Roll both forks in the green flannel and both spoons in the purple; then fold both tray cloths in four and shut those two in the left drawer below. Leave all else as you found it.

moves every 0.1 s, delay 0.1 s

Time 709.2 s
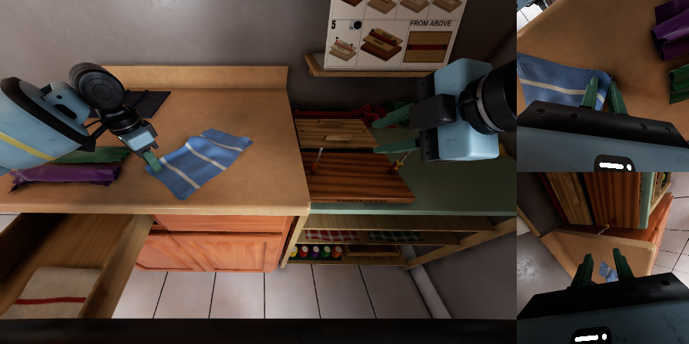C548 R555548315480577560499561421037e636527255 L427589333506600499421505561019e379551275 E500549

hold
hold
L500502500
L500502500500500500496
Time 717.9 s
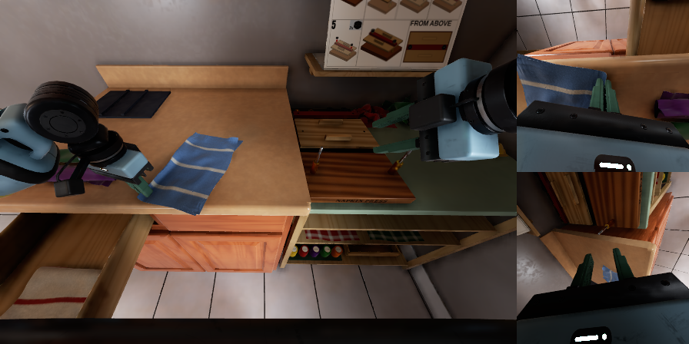C548 R555548315480577560499561421037e636527255 L431588310505600503403505524002e370552264 E500549

L503501489500494500500
L502501492500496500500
L501500496
hold
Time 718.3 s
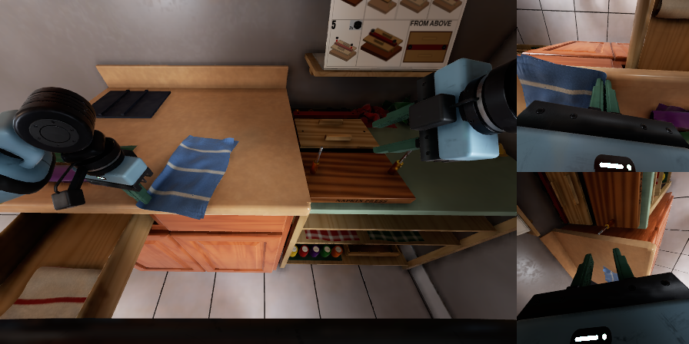C548 R555548315480577560499561421037e636527255 L432588306505600503402505517002e369552263 E500549

L500500500
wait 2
L501500498
L502500496500499500500
L503500494500497500500
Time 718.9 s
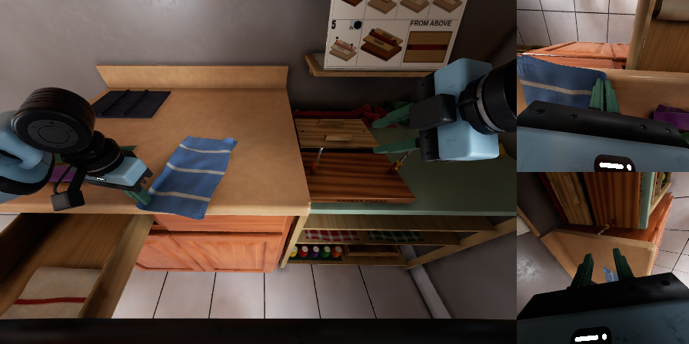C548 R555548315480577560499561421037e636527255 L433588305505600503402505517002e369552263 E500549

L504500493500496500500
L504500492500496500500
L504501491500496499500e498496497
L504501490500496499500
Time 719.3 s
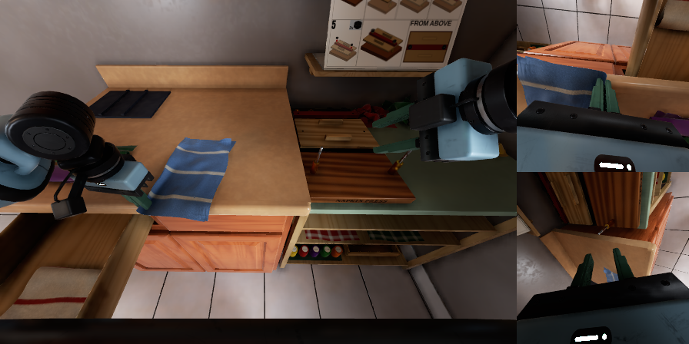C548 R555548315480577560499561421037e636527255 L434588302505600503401505511002e368551262 E500549

L504500491500496500500
L505500491500496500500
L505500492500496500500
L503500494500497500500
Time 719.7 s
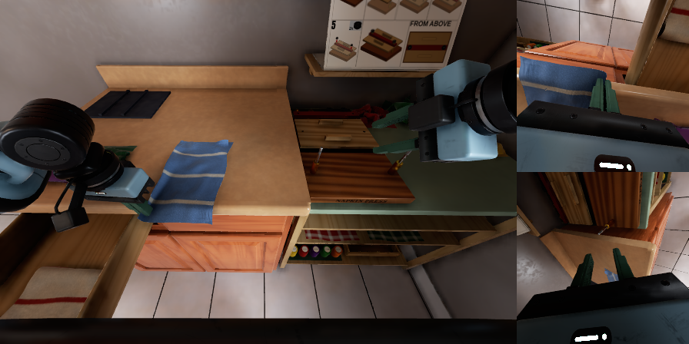C548 R555548315480577560499561421037e636527255 L436589298505600503400505505002e368551262 E500549

L502500496
L501500497
hold
L500500500
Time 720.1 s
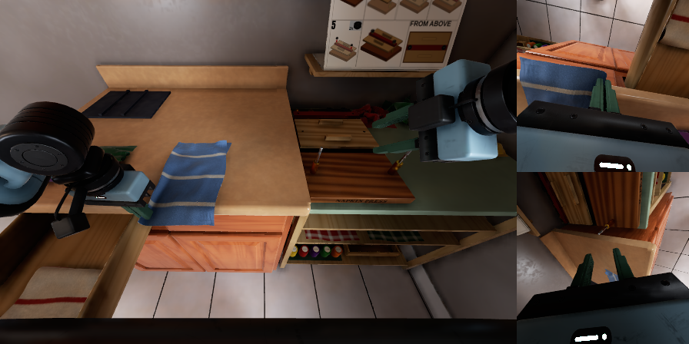C548 R555548315480577560499561421037e636527255 L437589297505600503400505504002e368551262 E500549

hold
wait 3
L500500500500499500522
hold
hold
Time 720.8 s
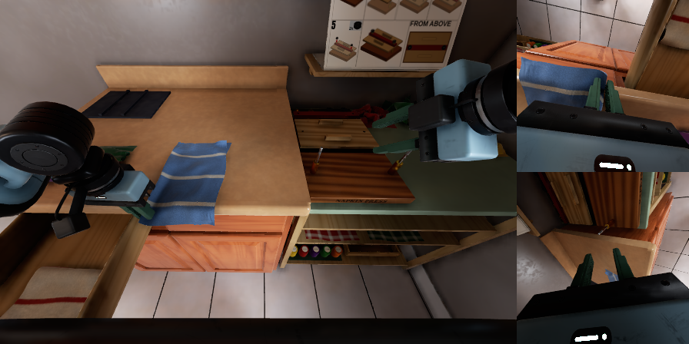C548 R555548315480577560499561421037e636527255 L437589297505600503400505503024e368551262 E500549

hold
hold
hold
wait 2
L500498500
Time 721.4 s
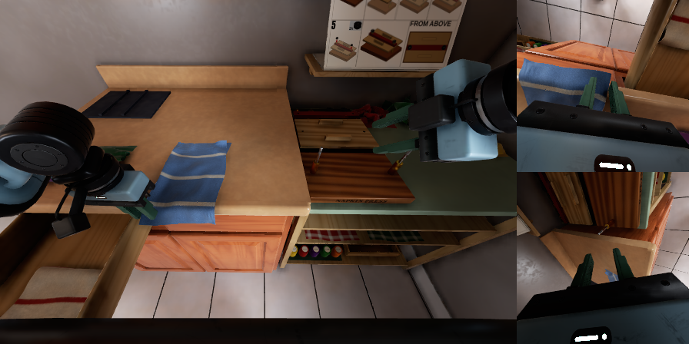C548 R555548315480577560499561421037e636527255 L437589297505600503400505503024e368551262 E500549

L500496500
L499493500
L498491500500500500503
L498489500
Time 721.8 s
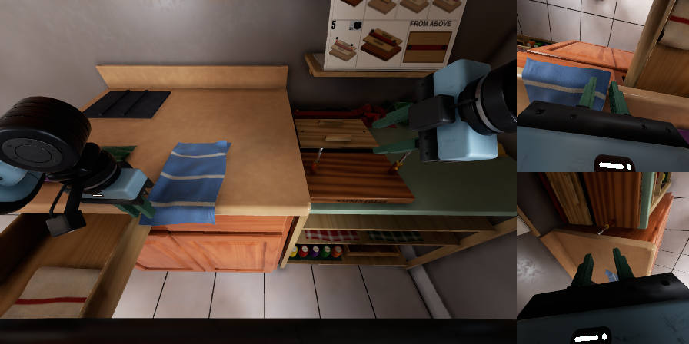C548 R555548315480577560499561421037e636527255 L437586297505600504400505503027e368550262 E500549

L498487500500501500500
L498485501502506500500
L497482501503511500504
L497481501504513500500
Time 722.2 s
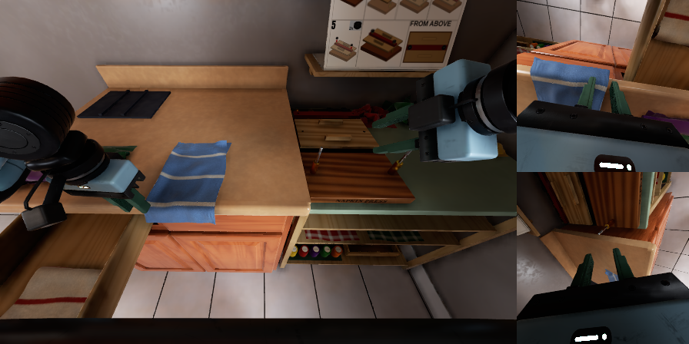C548 R555548315480577560499561421037e636527255 L436579297506600505401505512031e368548262 E500549

L497481501503512500500
L497484501502509500500
L498488501502506500500
L499494500
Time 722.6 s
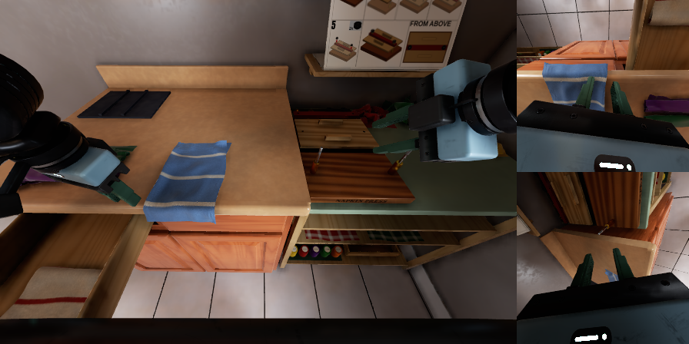C548 R555548315480577560499561421037e636527255 L435572298507599509404505526031e367545262 E500549

hold
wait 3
B496504500
B489509500
B482516500
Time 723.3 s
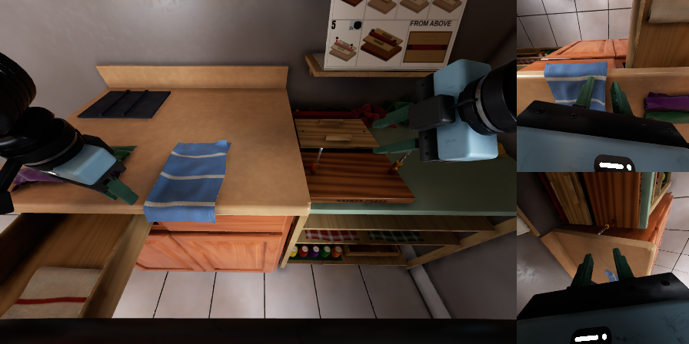C548 R555549315480577560499561421037e635527253 L434572297507599509404504526031e366545260 E500549

B476521500
L498500499500500499500 B470526500
L499500500 B466530500
B463533500
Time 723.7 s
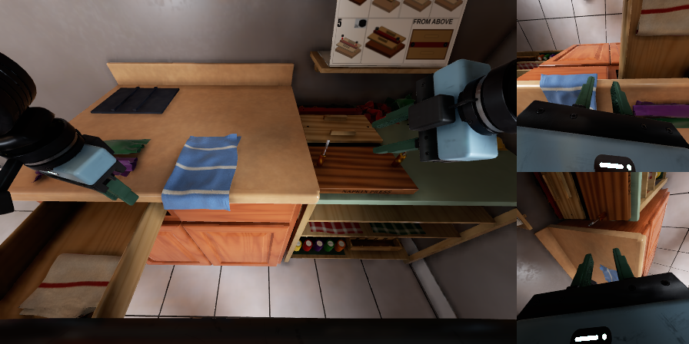C548 R555548315480577560499561421037e634527253 L434572298508599509404505526031e365545259 E500549

B461535500
B460535501
B461535501
B463533500
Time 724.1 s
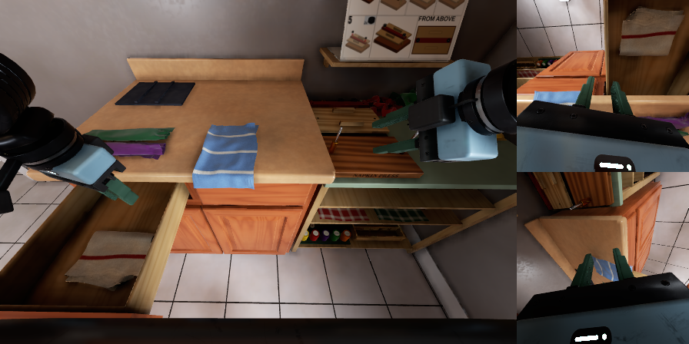C548 R555548315480577560499561421037e634527253 L434572298508599509404505526031e365545259 E500549

B466530500
B471526500
B476521500
B482516500
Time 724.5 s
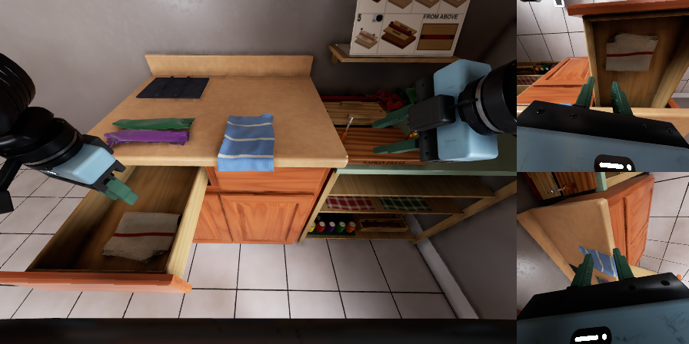C548 R555548315480577560499562421037e635527254 L434572298508599509404505526031e366545261 E500549

B489510500
B495504500
hold
hold
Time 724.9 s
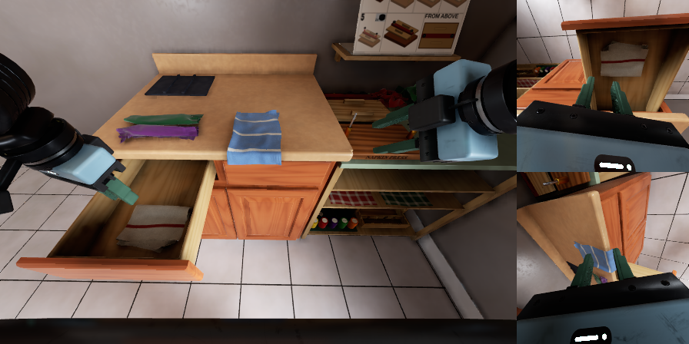C548 R555548315480577560499561421037e636527255 L434572298508599509404505526031e367545261 E500549

hold
hold
R498501501 L501499503500502500500
R497503503501500500500 L504499506500506500503
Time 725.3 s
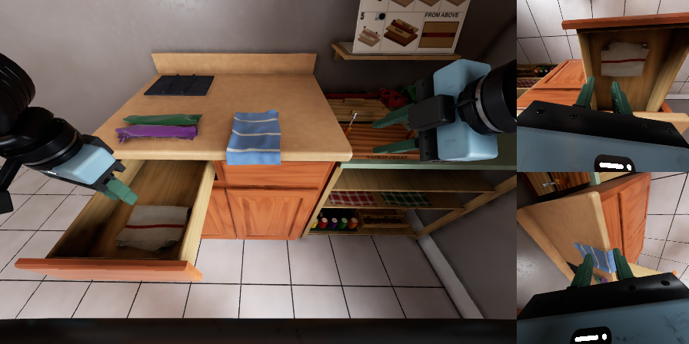C548 R555548315480577560499561421037e636527255 L434572298508599509404505527031e367545262 E500549

R495505505502500500500 L506499510501510499500
R493506505503500500503 L507498512501514499500
R492506506504499500500 L507497513501517499500
R492506507504499501500 L508497514501518499500e506497509
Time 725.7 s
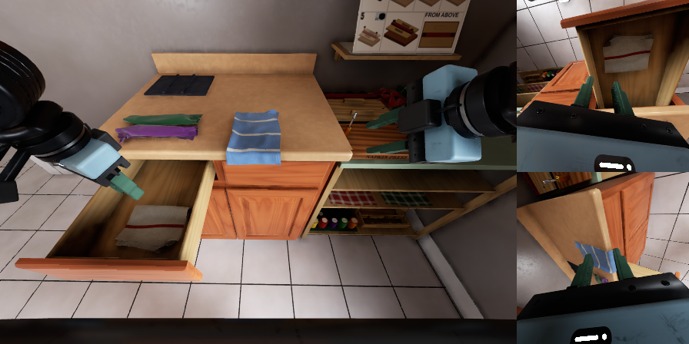C548 R553550317480575563500564423040e635528258 L437571302510599508410506543034e370546265 E500549

R492507507503500501500 L508497515501518499500e508495510
R491507507503500500500 L508497515501517500503
R491507507504500500500 L508498515501517499500
R492507507504500500503 L509498514501518499500e508497510
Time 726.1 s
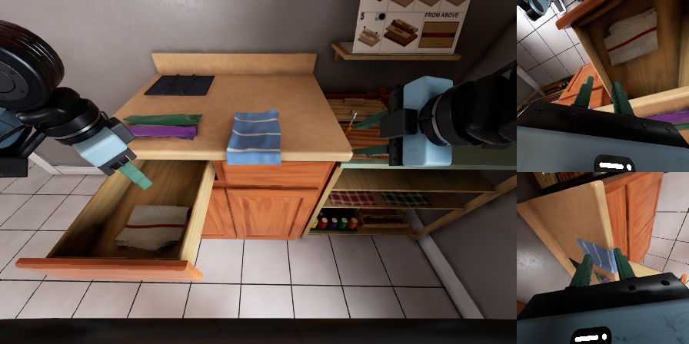C548 R549553320479572566500568427040e633529261 L440570309513599507424506565037e373545270 E500549

R492507507504500500500 L509497514501518499500e507495509
R492507507504500500500 L509497514501517499503
R491507507504500500500 L508498514501517499500
R491507507503499500500 L508498514502517500500e508497509
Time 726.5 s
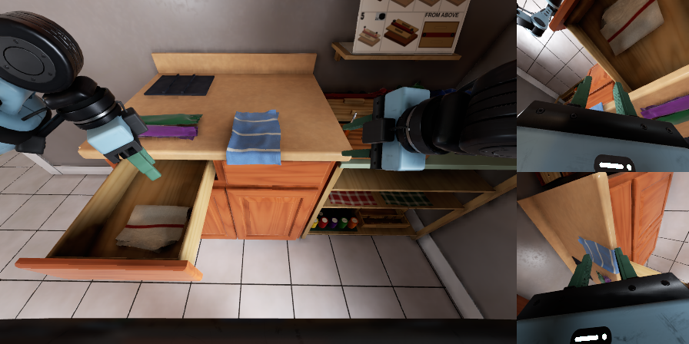C548 R545556323479568571499572431043e630531265 L444569315517598504444506583040e377544275 E500549

R491508507503499501500 L509499513505515501500e508496508
R490508506504500501504 L511500512509513501503e505498505
R489508505505500500500 L512502512512511501500
R489508505505499500505 L512502511514510502500
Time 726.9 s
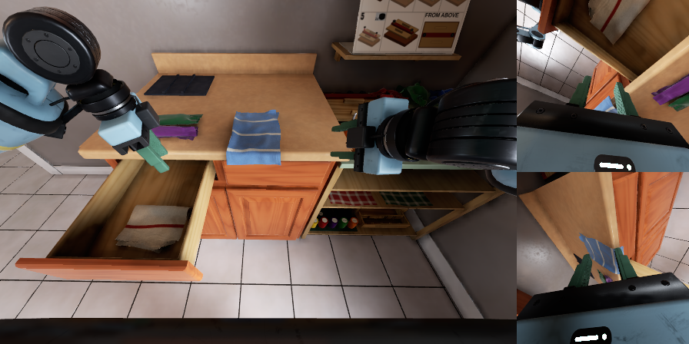C548 R541560326478563574499576435047e628533269 L448569321517598510464497593043e380543277 E500549

R489508505504499500500 L512502510515509502500
R489509505504499500500 L512502510516509502504
R489509505504500500500 L512502510516509501500
R489509505504500500503 L513502510515509501500
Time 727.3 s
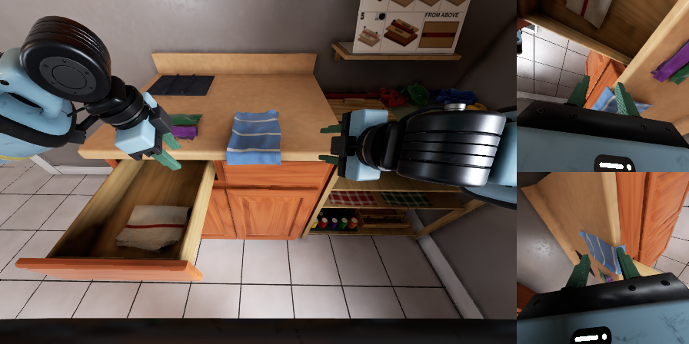C548 R536564328477559578500580440049e624536273 L453569325516594530478474594047e381545278 E500549

R489508505504499500500 L513502510514509502500
R489508505504499501500 L514502510515509502503
R488509504505499501500e492506508 L514502509515509502500
R488510504505499500503 L514502509515509502500
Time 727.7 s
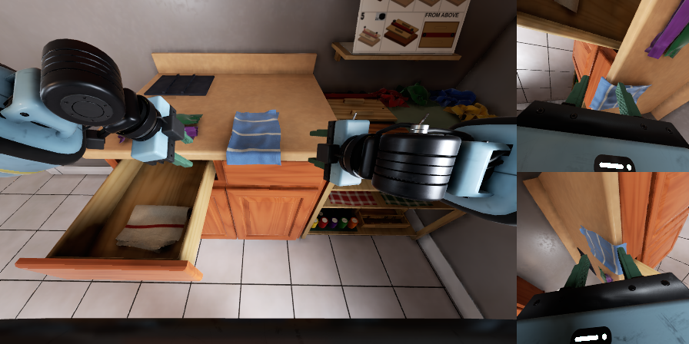C548 R531567331476553581500583445052e621539276 L459570330519586548491453588050e381547278 E500549

R487510504504499500500 L514504509515509501500
R487513504504500500500 L515508508515508501505
R485514505506499500500 L517511507516506500500
R484516505507498501504 L519513506517503498503
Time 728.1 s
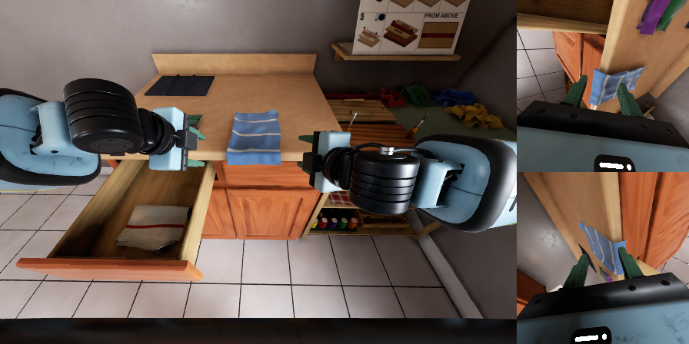C548 R526573333475548584500587451055e616545281 L465573333523574564503434575055e382552278 E500549

R484517504507498501500 L519515506518502496500
R484518503507499500500 L519517505518502496500
R485518503507499500500 L518518504517502497500
R486517502507499500503e487515507 L516516503516501498504
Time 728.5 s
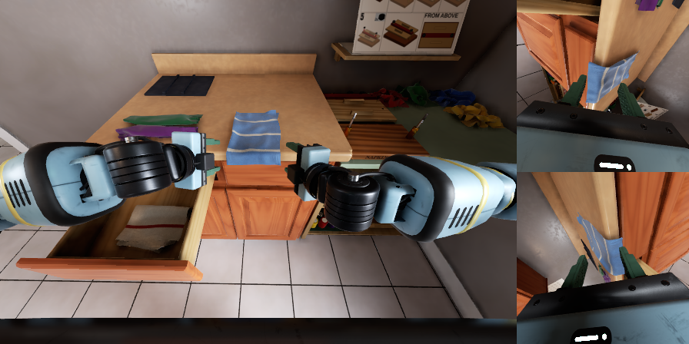C548 R519580334473538588501592460059e610553284 L474581336528554579503417556058e385563277 E500549

R490515502506499501500 L512514503514500498500e507522498
R492513502506499500500 L510513502513500498500e506519497
R495510502505500500500 L507510502510500499500
R496508501 L505508501506500500500
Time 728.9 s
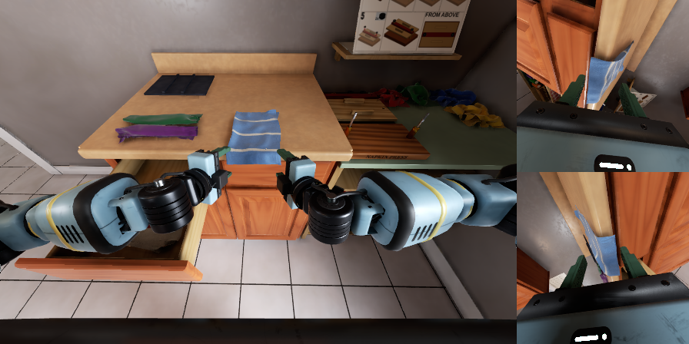C548 R514586335472530591501595469062e606558286 L479587336530537588501407538062e388571276 E500549

R498504500501500500500 L503504501503500500500
R500501500 L501502500
hold
hold
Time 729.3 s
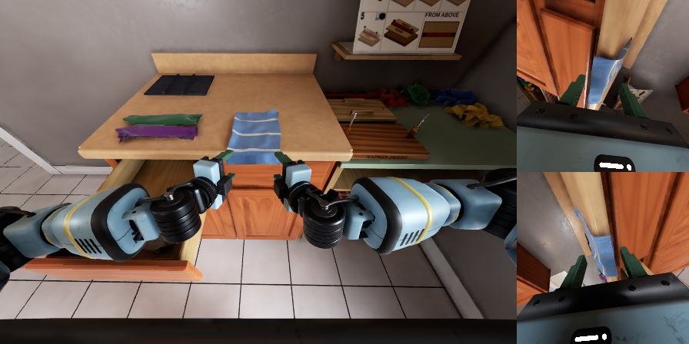C548 R514587335472528592501596471062e606559286 L480588336530533590502406534062e388573276 E500549

hold
R500501502 L499501502
R500502504 L499502504501500500500
R500502504501500500500 L499502505502500500500
R499502504 L500502505502500500500
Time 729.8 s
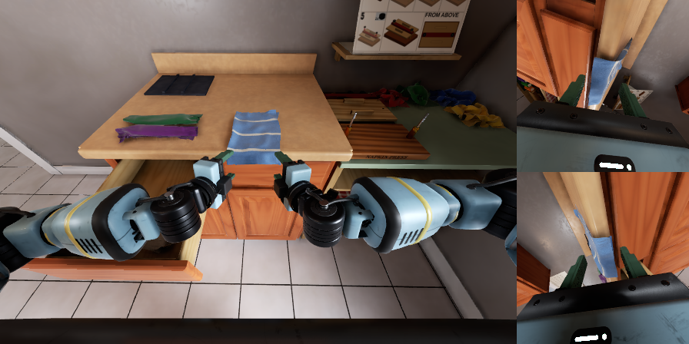C548 R514588336472528592501596471062e606560286 L479589337530532590502406533062e388573276 E500549

R499502504 L500503505502500500500
R500502505501500500503 L499503505
R500502505 L499503505502500500500
R500502504 L499502505
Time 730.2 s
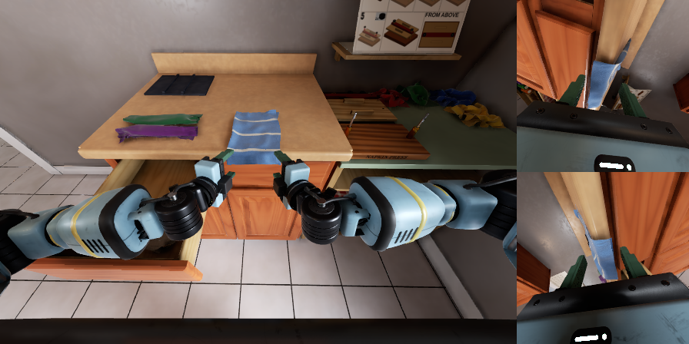C548 R514589338472527592501596472065e605560286 L479590340530530591502405531062e388574275 E500549

R500502504 L500502505502500500500
R500502505501500500500 L499502505502500500503
R499502505 L500502505
R499501505 L500502506501500499500
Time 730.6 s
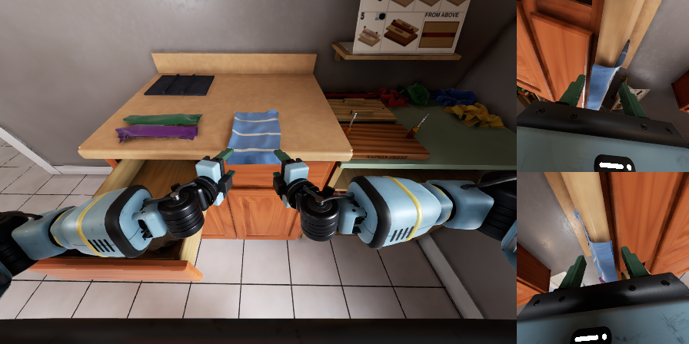C548 R513590340472526592501596473065e605561286 L479591342530527591502404528065e388575275 E500549

R500501505501500500500 L500501506502500499500
R500501505 L499502505502500500500
R499501505501500500500 L500501505
R499500505 L500501506501500500500
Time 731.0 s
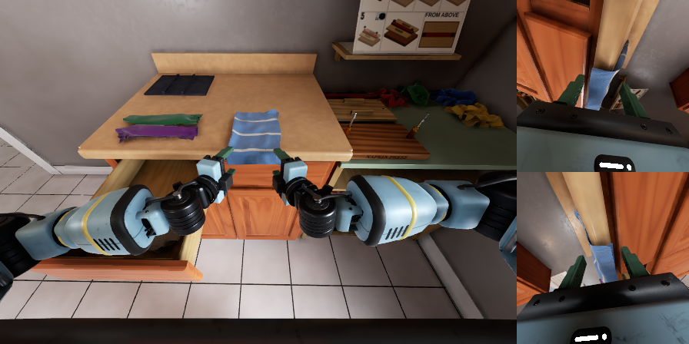C548 R513590342472525593501597474065e604561286 L479592344530525592501403526065e389576275 E500549

R499500505501500501500 L500500506
R499500506 L500500505501500500500
R499501506501500500500 L500500506
R499500505 L500500506501500500500
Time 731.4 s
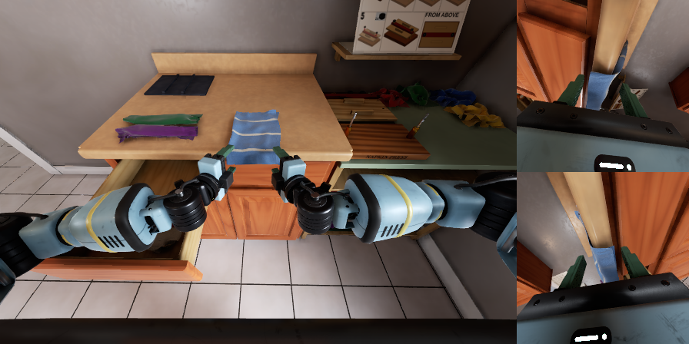C548 R513590345472524593500597475065e604562286 L479592347530524592501403524065e389576275 E500549

R500500505501500500500e498496502 L500500506
R500500506e499496502 L500500506501500500500
R499500506501500500500 L500500506
R499500504 L500500505501500500500
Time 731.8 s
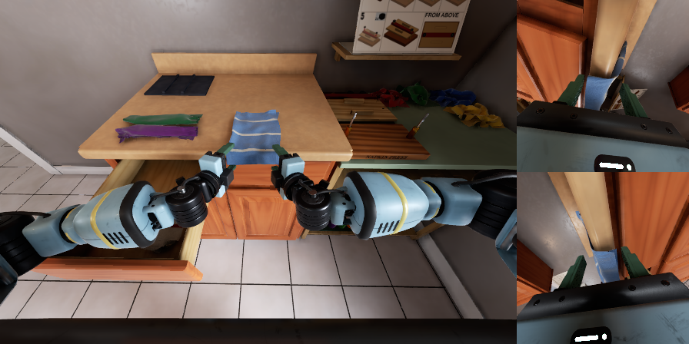C548 R513590347472522593500597477065e603561287 L479592349530523593501403523065e390576275 E500549

R500500502
hold
hold
hold
R500500500500500500497 L500500500500500500497
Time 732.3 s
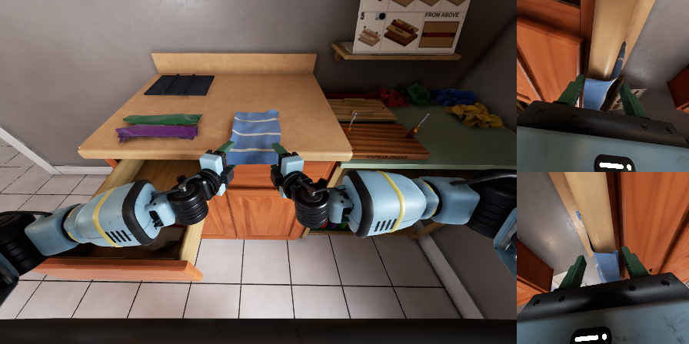C548 R512590348472522593500597477065e603561287 L479592350530522593501403522065e390576275 E500549

R500499500
R500499500500500500495 L500499499500500500492
R500498500
R500500500500500500494 L500500500500500500493
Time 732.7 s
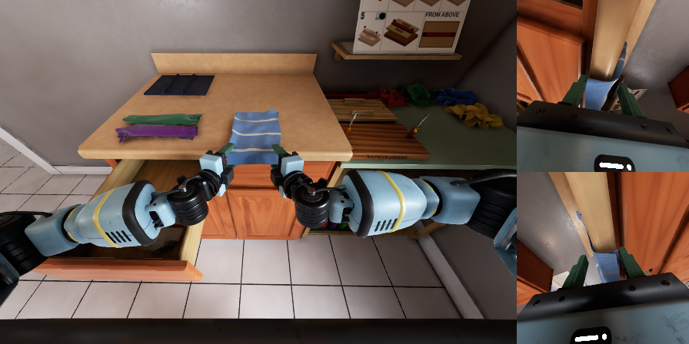C548 R512590348472522593500597477056e603561287 L479592350530522593501403523057e390576275 E500549

L500499500
L500496501
hold
hold
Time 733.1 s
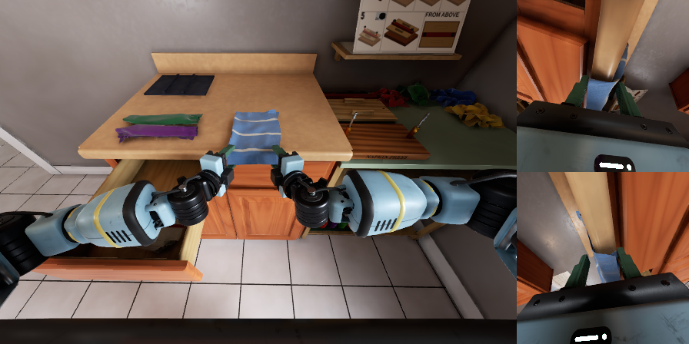C548 R512590348472522593500597477050e603561287 L479593350530524592501403524051e390576275 E500549

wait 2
L500497501502499499503
L501499501
L501501498501500500500
L501501496
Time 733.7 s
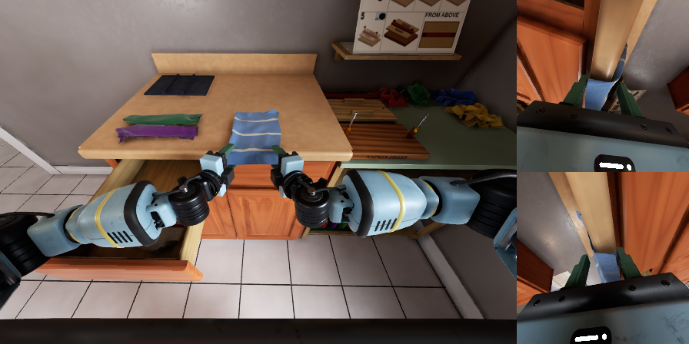C548 R512590348472522593500597477050e603561287 L479593350529522593501403523055e391577275 E500549

L500501496
hold
L500501499
hold
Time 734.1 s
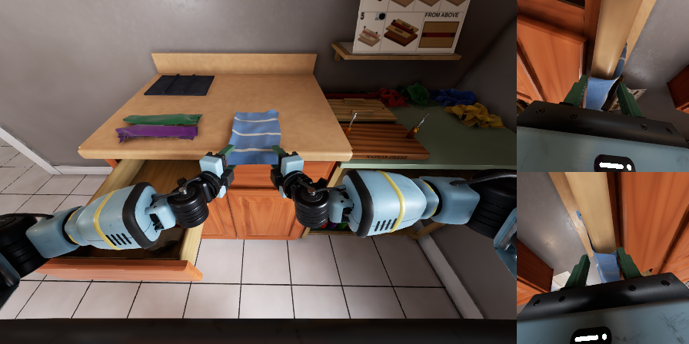C548 R512590348472522593500597477050e603561287 L479593349530522593501403523054e390577275 E500549

R501499500500500500468 L500501500500500500497
L500500499
R500499500500500500477 L500499499500500500496
R500499499
R500498499501500500508 L500498499500500500496
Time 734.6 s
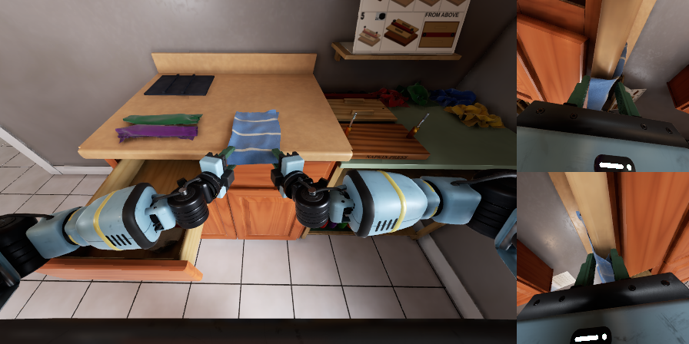C548 R513590348472522593500597477027e603561287 L479593349530522593501403523047e390577275 E500549

R500499499
R500499499500500500504 L501498499500500500496
R500498499 L501497499
R500498499500500500496 L500497498500500500495
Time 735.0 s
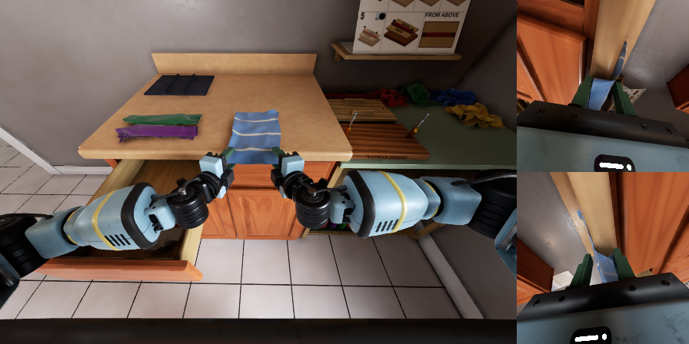C548 R512589348472521593500597478039e603561287 L479592348530522593501403523039e390577275 E500549

R500498499 L500498498500500500496
R500497498500499500497 L500498499500500500497
L500497499
R500498499500500500496 L500497499500500500493
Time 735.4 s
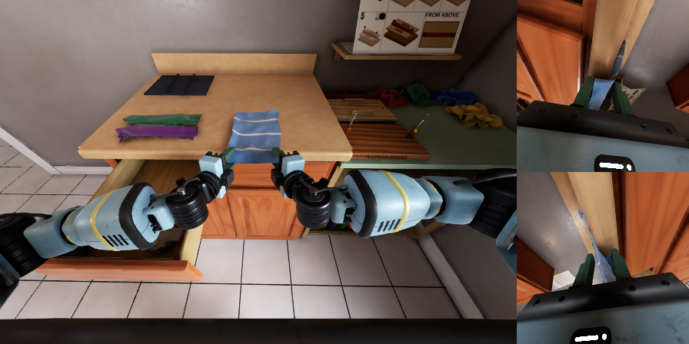C548 R513588347471521593501597478032e604560286 L479591348530522593501403523031e390577275 E500549

R500498499 L500497498
R499497498500500500497 L500498499500500500497
R500497499 L500498499
R500498499 L500498499500500500497
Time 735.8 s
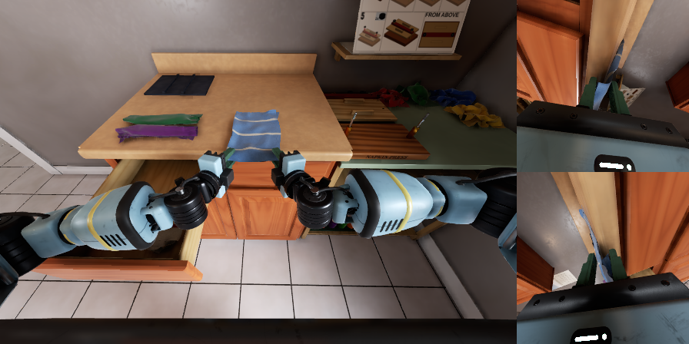C548 R512587346471522593500597478025e604560287 L479590347530522593501403523024e390576275 E500549

R500498499 L500497498
R500498498500500500495 L500497498500500500497
R500497498
R500498498500500500497 L500498499500500500497
